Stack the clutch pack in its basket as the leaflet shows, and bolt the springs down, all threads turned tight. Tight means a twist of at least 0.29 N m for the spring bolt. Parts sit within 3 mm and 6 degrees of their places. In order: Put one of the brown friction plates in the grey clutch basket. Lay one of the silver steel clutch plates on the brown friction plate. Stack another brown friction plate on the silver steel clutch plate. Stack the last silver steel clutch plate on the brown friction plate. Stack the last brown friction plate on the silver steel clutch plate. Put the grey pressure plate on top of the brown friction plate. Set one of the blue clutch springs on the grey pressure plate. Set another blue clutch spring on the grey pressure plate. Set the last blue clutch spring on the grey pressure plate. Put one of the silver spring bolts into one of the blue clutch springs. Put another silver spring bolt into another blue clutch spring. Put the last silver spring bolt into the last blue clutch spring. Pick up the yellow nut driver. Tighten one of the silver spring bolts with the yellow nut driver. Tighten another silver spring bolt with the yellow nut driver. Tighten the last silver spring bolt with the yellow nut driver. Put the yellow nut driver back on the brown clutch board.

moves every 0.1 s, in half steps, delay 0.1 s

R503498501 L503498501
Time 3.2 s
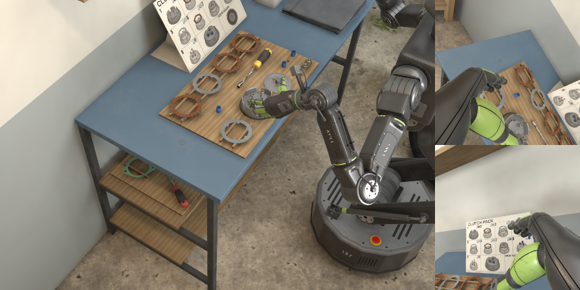C551 R586780685429545446430462561096t515488623i521606624m504606625r487607622l472604602e679832688 L541792541480543588581457540096t515512623i521394624m504394625r487393622l472396602e605817470

Rm500498500
Ri498500500m500481499r500489501l500498501
Ri496500500m500456485r500458494l502476507
Ri495500500m502445462r502437467l506446496
Rm502460457r503450448l507439468
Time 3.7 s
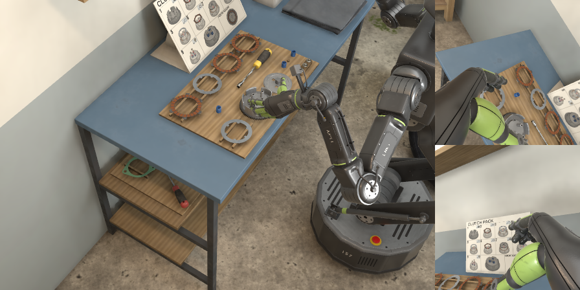C551 R586780685429545446430462561080t515488623i517606624m504560609r488562613l474576609e679832688 L541792541480543588581457540096t515512623i521394624m504394625r487393622l472396602e605817470

Ri498500500m502483470l505462455
Rm501496487l501489465
Rm500499494l500500486
Rm500500495r500501495l501500495
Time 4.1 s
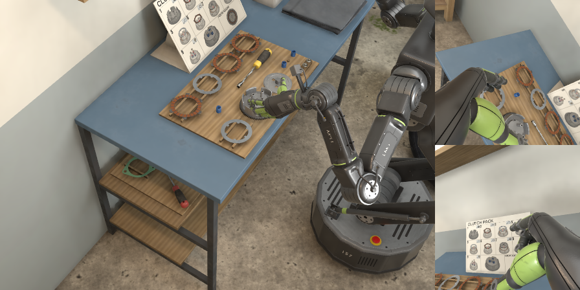C551 R586780685429545446430462561072t515488623i515605624m506544578r490539571l478538563e679832688 L541792541480543588581457540096t515512623i521394624m504394625r487393622l472396602e605817470

R503494501l501501497 L502492499
R503480501r500500498l501500499e500482500 L502478499e500482500
R502464499r500500499l500501499e500464500 L501462502e500464500
R502450499e498454501 L501450502e497452499
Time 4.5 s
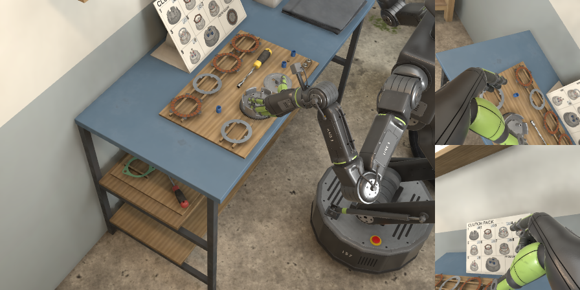C551 R587775685429545446430462560072t515488623i515605624m506544574r490540567l479538561e679827689 L541788541480543588581457540096t515512623i521394624m504394625r487393622l472396602e605813469

R501450502e497454503 L503448501e496452499
R501452502e499456503 L503452501e497456499
R503458501e500460500 L503458501e500460500
R504466501e503466497 L502466499e504466501
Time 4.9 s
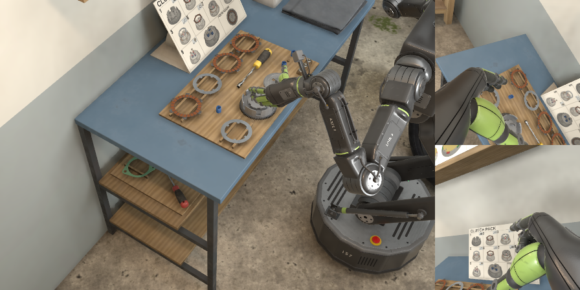C551 R586765685429545446430462561072t515488623i515606624m506544574r490540566l479539560e678818689 L541778541480543588581457540096t515512623i521394624m504394625r487393622l472396602e604803469

R503480501e506478494 L502478499e507478502
R503492501 L503492501
hold
hold
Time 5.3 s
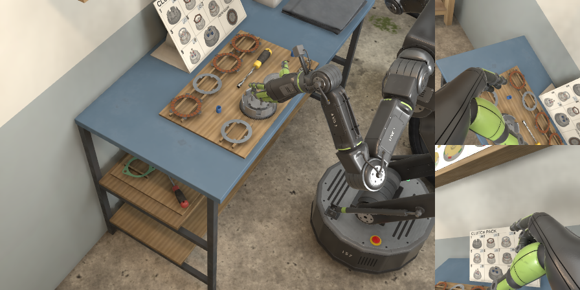C551 R586763685429545446430462561072t515488623i515606624m506544574r490540566l479539560e679815688 L540776541480543588581457540096t515512623i521394624m504394625r487393622l472396602e605801470

hold
hold
B501504500
B504513500
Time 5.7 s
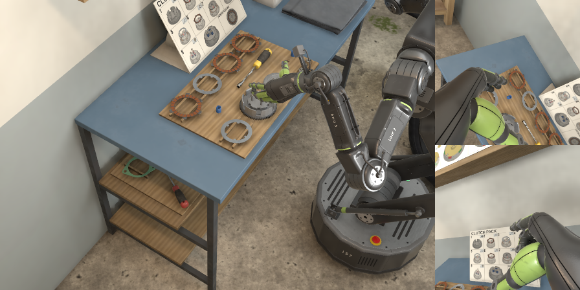C551 R586763685429545446430462561072t515488623i515606624m506544574r490540566l479539560e679815688 L541776541480543588581457540096t515512623i521394624m504394625r487393622l472396602e605801470

B508525500
B511537500
B514547500
B516553500
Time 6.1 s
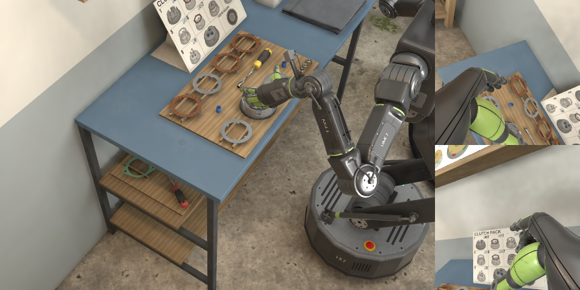C551 R575763675429545446430462561072t515488623i515606624m506544574r490540566l479539560e667815678 L529775531480543588581457540096t515512623i521394624m504394625r487393622l472396602e593801459

B518556500
B517556499
B516552499
B514546500
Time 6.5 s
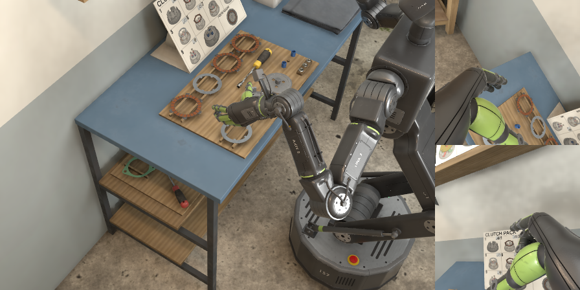C551 R555763659429546447430462561072t515488623i515606624m506544574r490540566l479539560e648815662 L509776515480543588581457539096t515512623i521394624m504394625r487393622l472396602e574801444

B511536500
B507525500
B503512500
hold
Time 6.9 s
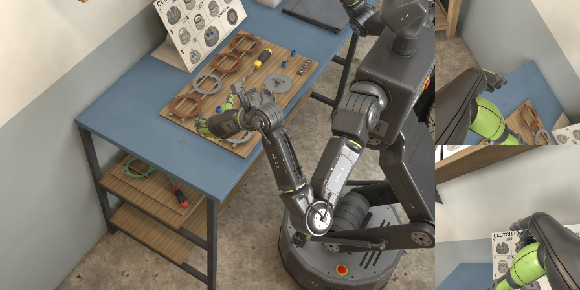C551 R545763651429546447430462561072t515488623i515606624m506544574r490540566l479539560e639815654 L499776507480543588581457539096t515512623i521394624m504394625r487393622l472396602e564800436

hold
hold
hold
hold
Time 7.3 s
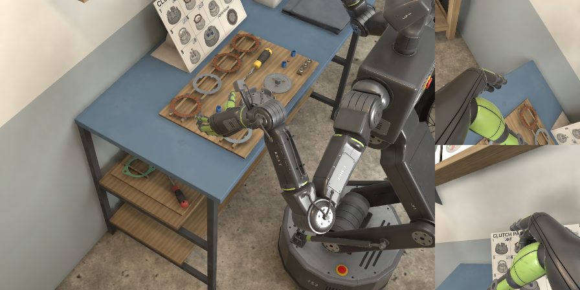C551 R547763652429545446430462561072t515488623i515606624m506544574r490540566l479539560e639815655 L501775508480543588581457540096t515512623i521394624m504394625r487393622l472396602e565800436

hold
hold
hold
hold
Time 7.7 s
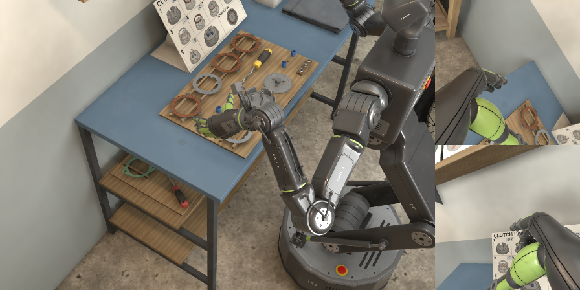C551 R546763651429545446430462561072t515488623i515606624m506544574r490540566l479539560e639815654 L500776507480543588581457540096t515512623i521394624m504394625r487393622l472396602e565801436

Rt500502501i500498501 L504500505499506503500
Rt500512501i500489501 L503502509498514505500
Ri500488501 L503504516495524510500
Rt500513501i500487500 L505506520494530513500
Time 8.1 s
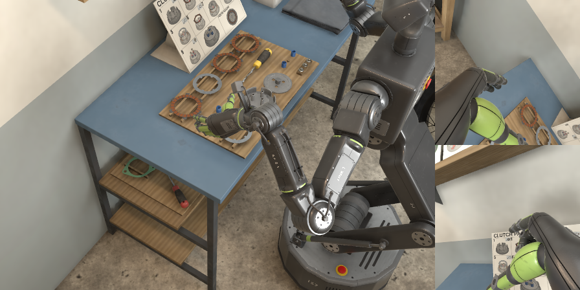C551 R546763651429545446430462561058t515496625i515595625m506544574r490540566l479539560e639815654 L501776509487544589586461532096t515512623i521394624m504394625r487393622l472396602e565801436

Ri500488500 L506506523494534515500
Rt500506498i500487500 L506506523494536515500
Rt500509499i500487500 L506506523493536515500
Rt500511500i500488500 L507506525492534513500
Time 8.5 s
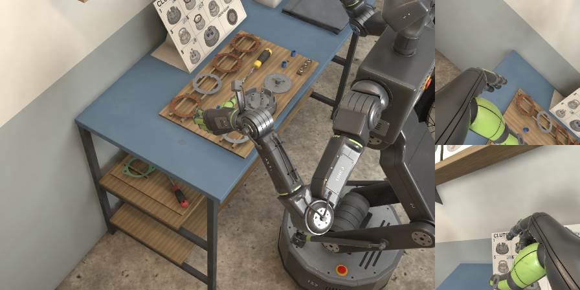C551 R546763651429545447430462561039t515507624i515579625m506544574r490540566l479539560e639815654 L502779514506548587595472509096t515512623i521394624m504394625r487393622l472396602e564802437

Rt500512500i500490500 L505506526492534513500
Rt500511500i500496500 L505506526493534515500
Rt500509500i500497500 L507506525494534515500
Rt500499500i500496500l500500499 L507508525494534515500
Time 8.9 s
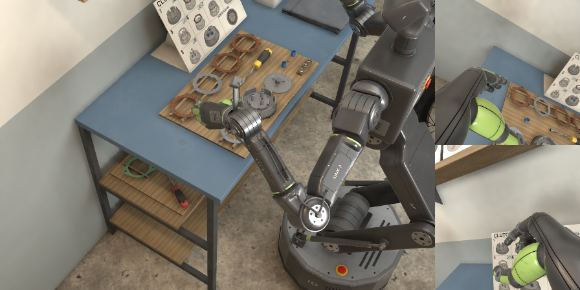C551 R546763652429545447430462561023t515520624i516571625m506544574r490540566l479539560e639815654 L503780519521554582597480488096t515512623i521394624m504394625r487393622l472396602e562800437

Rt500504499i500489498m500500498r500500498l500500498 L507506525493534515500
Rt500502500i500498500m500500501r500500499l500500499 L507506527493536515500
Rt500510499i500495499m500500499r500500499l500500499 L507506527493536515500
Rt500501500i500503500m500500501r500500501l500500501 L507506527494534515500e478452499
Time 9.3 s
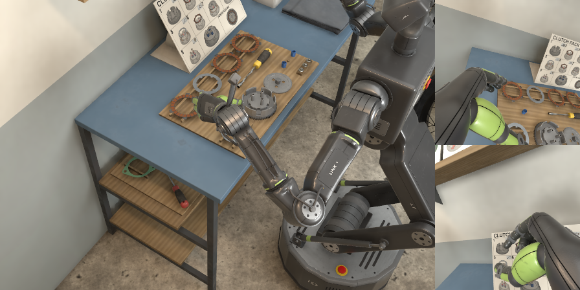C551 R546763652429545447430462561015t515525624i516565625m506543574r490540565l479539558e639815654 L505783525537562569591490460096t515512623i521394624m504394625r487393622l472396602e557793437

Ri499504500 L508504529494534513500
Rt500497501i499505501 L510506528493536515500
L510504528493536515500
L507504527493534515500
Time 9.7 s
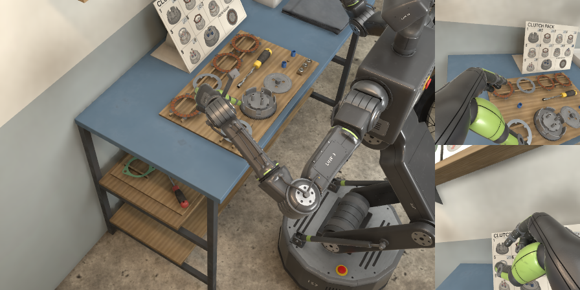C551 R546763651429545447430462561017t515524624i515569625m506544574r490540566l479539559e639815654 L507785530548569554577496437096t515512623i521394624m504394625r487393622l472396602e552777437

L507504525493532515500e491354511
L507504525494530515500
L506506523497524510500
L505502515498514507500
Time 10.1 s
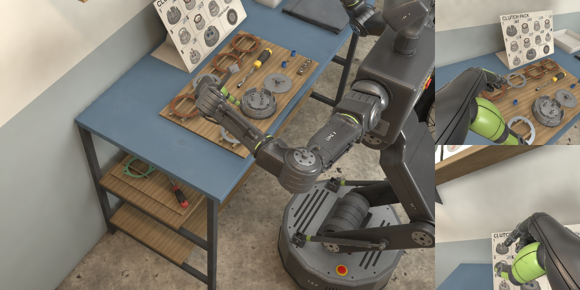C551 R546763652429545447430462561017t515524625i515569625m506544574r490540566l479539559e639815654 L508787534551575541563499423096t515512623i521394624m504394625r487393622l472396602e550756440

R502496499
L504496501
L504496499500500500500
L503498501
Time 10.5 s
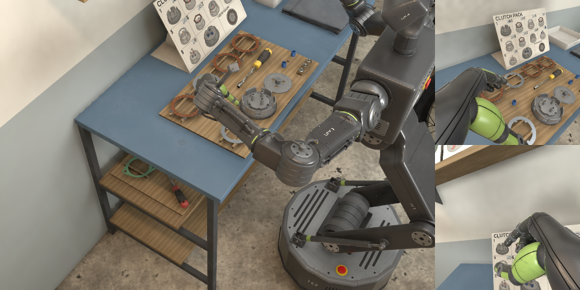C551 R546763651429545446430462561017t515524625i515569625m506544574r490540566l479539559e639815655 L508787535551577539560500420096t515512623i521394624m504394625r487393622l472396602e549752442

L503498501
hold
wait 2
R506496500 L506496500
hold
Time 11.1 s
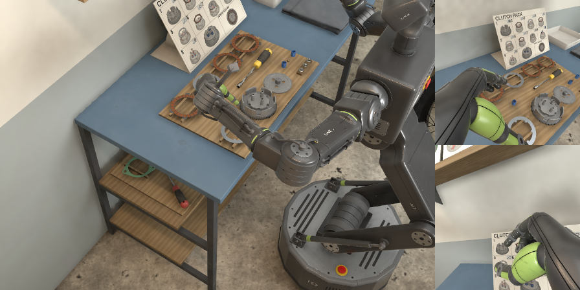C551 R546763652429545446430462561017t515524625i515569625m506544574r490540566l479539559e639815655 L508787535552577539560500420096t515512623i521394624m504394625r487393622l472396602e549752442

hold
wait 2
R502498499498500501500
R501494496496498501500
R499490492491498503500e498500501
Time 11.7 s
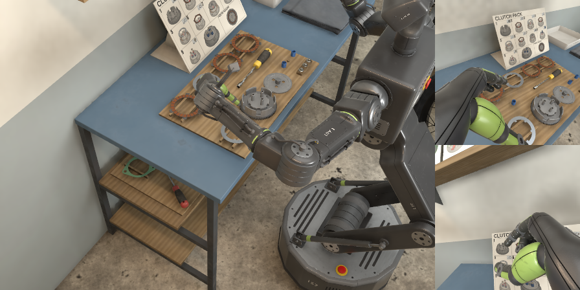C551 R546762651429544445430463561017t515524625i515569625m506544574r490540566l479539559e639815655 L509787535552576539560500420096t515512623i521394624m504394625r487393622l472396602e549752442

R498486488485496505500e501498502
R497482484481494506500e500498500
R495476480477492508500e496498499
R494474477471492508500e496498499
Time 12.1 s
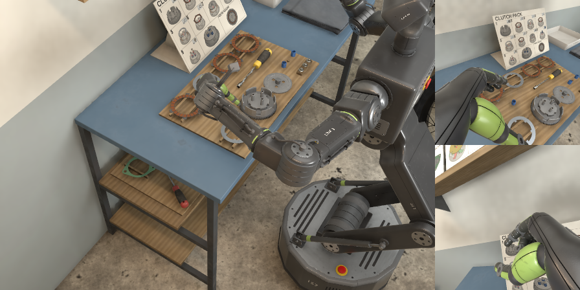C551 R545758647429533437429468563017t515524625i515569625m506544574r490540566l479539559e638814655 L509787535552577539560500420096t515512623i521394624m504394625r487393622l472396602e549752442

R493470473465490508500e496498501
R495464472459486510500e496496501
R497460472453484510500e494496500
R497456472448484509500e494496500
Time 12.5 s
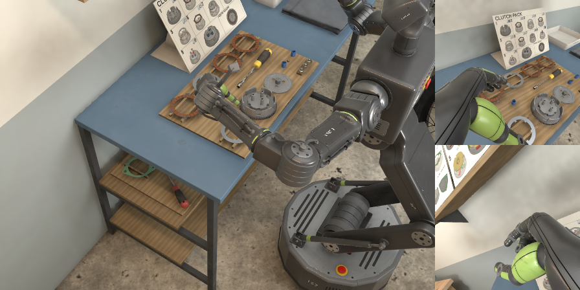C551 R543750641435508425425482563017t515524625i515569625m506544574r490540566l479539559e637813655 L509787535552576539560500420096t515512623i521394624m504394625r487393622l472396602e549752442

R497454473443480507500e494496500
R499454477439478506500e492494501
R499452479434474504500e492494501
R499452485429472503500e492494501
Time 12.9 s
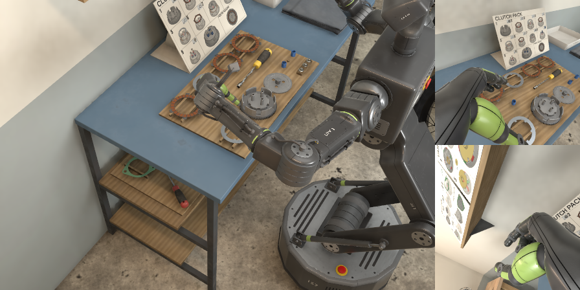C551 R542740636446474420417503556017t515524625i515569625m506544574r490540566l479539559e636813655 L509787535552577539560500420096t515512623i521394624m504394625r487393622l472396602e549752442

R499452492424470501500e492494501
R499456498419466498500e492494501
R498458505416464497500e492494501
R494464515414462496500e492494501
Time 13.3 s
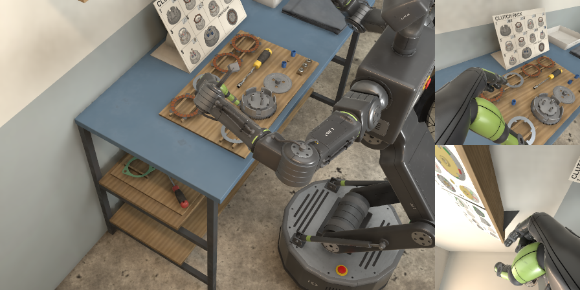C551 R542728636465426442406529519017t515524625i515569625m506544574r490540566l479539559e634811655 L509787535552576539560500420096t515512623i521394624m504394625r487393622l472396602e549752442

R491470522411458494500e490492501
R486478528406456492500e490492501
R482488534404454491500e492494501
R479500537402452491500
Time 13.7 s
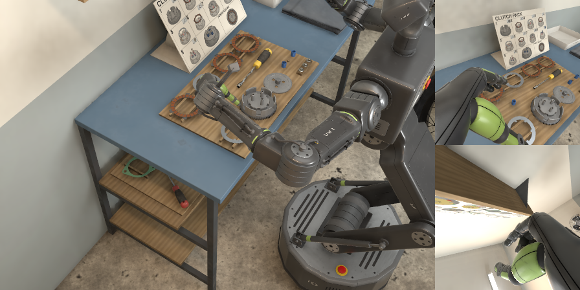C551 R538722643471404494410529467017t515524625i515569625m506544574r490540566l479539559e632809656 L509787535552576539560500420096t515512623i521394624m504394625r487393622l472396602e549752442

R472512541402452491500
R469524545400454492500
R464534544398454493500e492490503
R463544540397456495500e493486504
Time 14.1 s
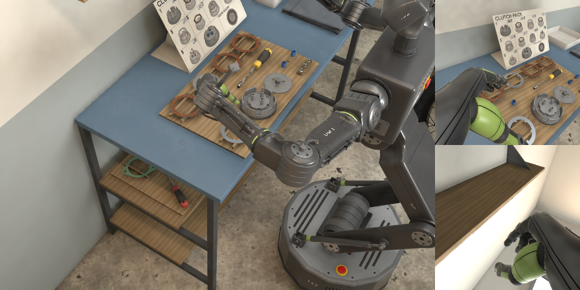C551 R530728655458424549430492429017t515524625i515569625m506544574r490540566l479539559e630808656 L509787535552576539560500420096t515512623i521394624m504394625r487393622l472396602e549752442

R462556538396460498500e492488503
R461566534396462498500e492490501
R464572531396466500500e489492499
R467580526395472502500e490492501
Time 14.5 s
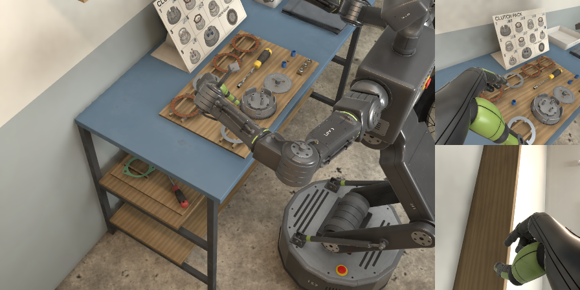C551 R521745664439476576450437440017t515524625i515569625m506544574r490540566l479539559e628805656 L509787535552577539560500420096t515512623i521394624m504394625r487393622l472396602e549752442

R472586522398480505500e492490503
R477588519401486507500e492490501
R482590517403492508500e492490501
R487590513406498509500e492490501
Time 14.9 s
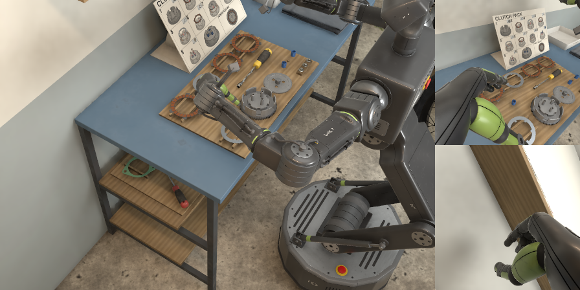C551 R515766667431528566458409495017t515524625i515569625m506544574r490540566l479539559e627804656 L509787535552577539560500420096t515512623i521394624m504394625r487393622l472396602e549752442

R496590512410506510500e492490501
R501590510415512510500e492490501
R508586510421518510500e492490501
R513582508425524511500e492490501
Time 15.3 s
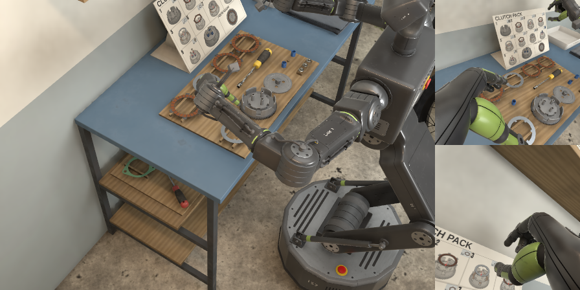C551 R514785669431556546467419548017t515524625i515569625m506544574r490540566l479539559e626802656 L509787535552577539560500420096t515512623i521394624m504394625r487393622l472396602e549752442

R520578508432528511500e491492499
R524574509440532510500e491492499
R530568507446534508500e492490501
R532562506452536508500e492490501
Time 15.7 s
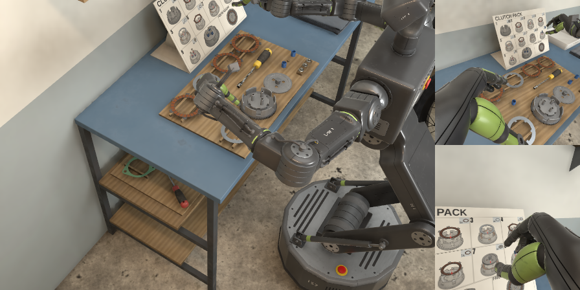C551 R518803670434569530488450586017t515524625i515569625m506544574r490540566l479539559e625801657 L509787535552577539560500420096t515512623i521394624m504394625r487393622l472396602e549752442

R534556507458538508500e493494498
R536550507464538506500e493492498
R538546506468536507500e494492500
R538540506474534505500e494494500
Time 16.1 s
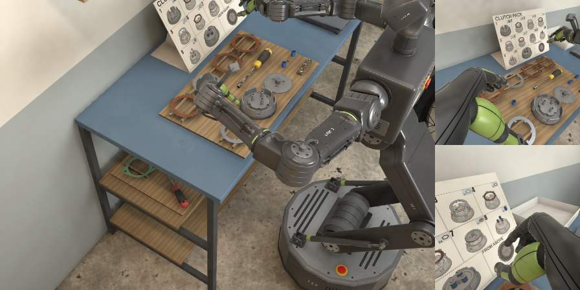C551 R526817671438573527519481596017t515524625i515569625m506544574r490540566l479539559e623799657 L509787535552577539560500420096t515512623i521394624m504394625r487393622l472396602e549752442

R537534504478532503500e496496499
R535528503482530504500e493494498
R533524504486528503500e493494498
R528520503488524502500e493496498
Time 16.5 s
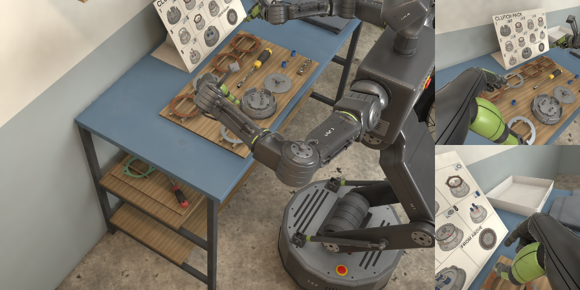C551 R534824672442575531542495591017t515524625i515569625m506544574r490540566l479539559e623798657 L509787535552577539560500420096t515512623i521394624m504394625r487393622l472396602e549752442

R524514502492520501500e496498499
R522510501494518502500e496498499
R517506500496514501500e497498499
R511504501498508501500e497498499
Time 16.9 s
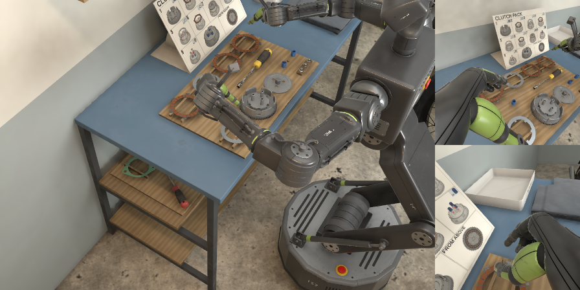C551 R538827672445576535553499585017t515524625i515569625m506544574r490540566l479539559e622797657 L509787535552576539560500420096t515512623i521394624m504394625r487393622l472396602e549752442

R507504502
hold
hold
R503508501498500501500
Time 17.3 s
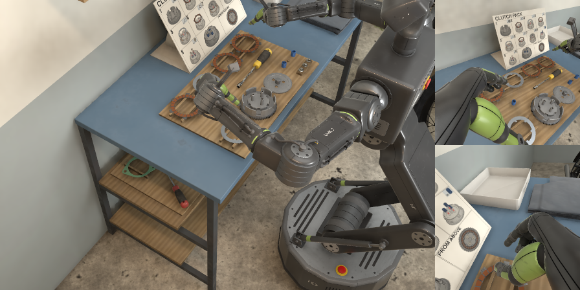C551 R539827672446576536555500584017t515524625i515569625m506544574r490540566l479539559e622797657 L509787535552576539560500420096t515512623i521394624m504394625r487393622l472396602e549752442

R503522503
R503542509
R502558512
R502566512
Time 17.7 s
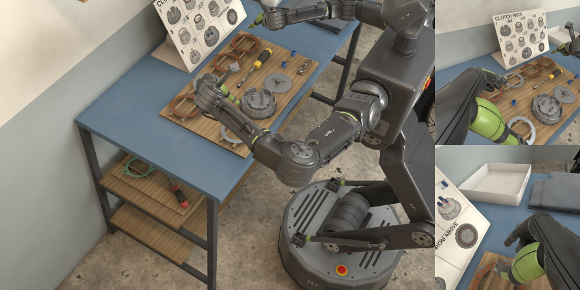C551 R539836674446577535555500584017t515524625i515569625m506544574r490540566l479539559e623801656 L509787535552576539560500420096t515512623i521394624m504394625r487393622l472396602e549752442

R502566512500500500500e503520490
R503560509
R504550507t500507500i500495500
R504538505
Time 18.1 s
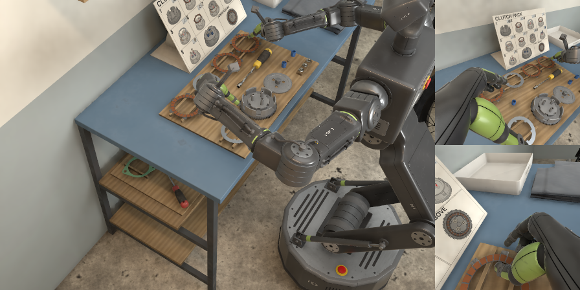C551 R539850676446577535555500584016t515525625i515568625m506543574r490540566l479539559e624806654 L509787535552577539560500420096t515512623i521394624m504394625r487393622l472396602e549752442

R503522501t500507500i500495500
R502508499t500505500i501494500
Rt500505500
R503502501t499502499i500497499
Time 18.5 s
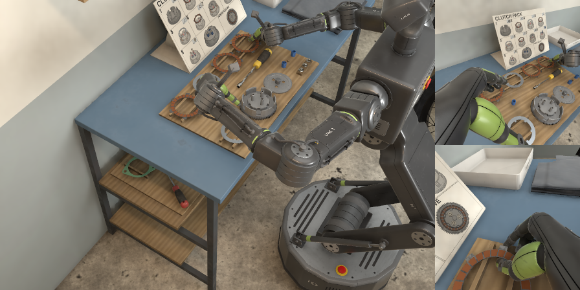C551 R539852676446576535555500584007t516531625i516563626m506543574r490540566l479539559e624807653 L509787535552576539560500420096t515512623i521394624m504394625r487393622l472396602e549752442

Rt500506498i501495498m500500499r500500498l500500499
Rt500510497i501491497m500500497r500500497l501500497
Rt500510496i501492497
R503498501497500499500t500509497i501493498m500500497r500500497l501501497
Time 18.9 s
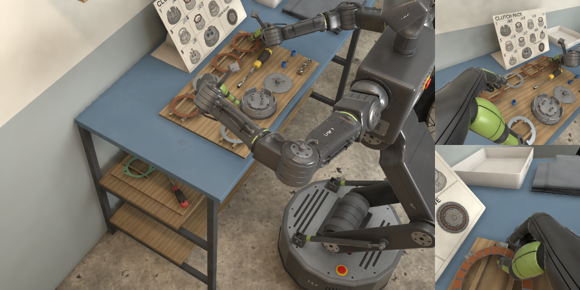C551 R539853676446577535555500584000t517538623i517554623m506544572r490540563l479539557e624807653 L508787535552577539560500420096t515512623i521394624m504394625r487393622l472396602e549752442

R503496501495500498500t499504499i500498500m500500497r500500497
R500490500489498498500t499501501i500501501m500500497r500500497l500500498
R500484500480494496500t499499501m500500497r500500497l500500498
R499480503471492495500i500501501m500500497r500501498
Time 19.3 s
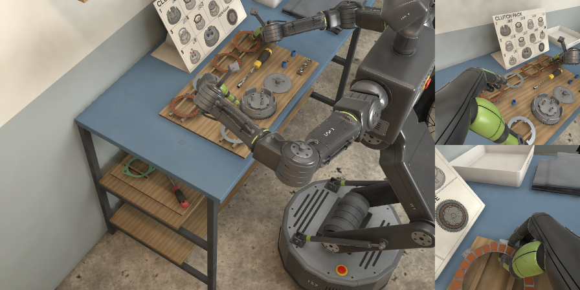C551 R539852676447581527553507584000t516540623i517554624m506544568r490540560l479540554e625806654 L509787535552576539560500420096t515512623i521394624m504394625r487393622l472396602e549752442

R499480503468492494500l500501499
R499480503466490495500r499502500
R498482501466490495500t500501500i500499500e500476513
R499480503466490495500m500500501
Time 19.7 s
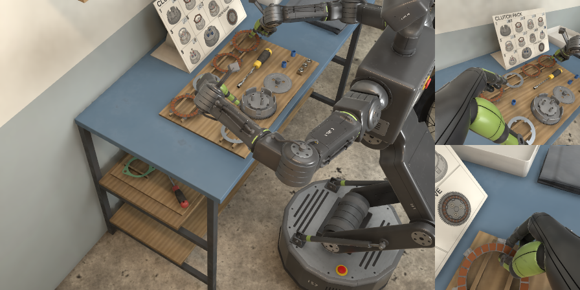C551 R538849675449586506549523584000t516540623i517555624m506544566r490542559l479540553e626803656 L509787535552576539560500420096t515512623i521394624m504394625r487393622l472396602e549752442

R499480503466490495500
R497480503466492495500t500502500i500499500
R496482501466492493500
R498482501466490493500l500500501
